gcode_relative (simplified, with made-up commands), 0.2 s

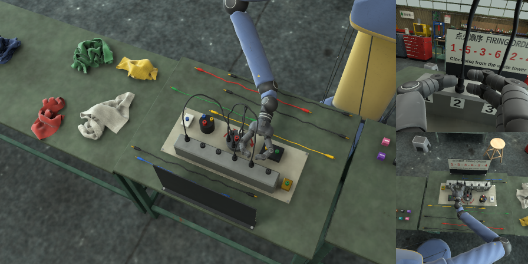R 837 -308 1010, 97 17 -14, 18 -98 6, 18, tips 0 -21 159, 15 19 160, -15 20 160. Base. Camera 1499 -17 2623, -36 -31 -88, -50 86 -9

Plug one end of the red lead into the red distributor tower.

G91 G1 X-18.0 Y-0.9 Z2.2 A-0.2 B0.0 C0.0 S17.4
M100 (base) 0.0 -0.1 0.0
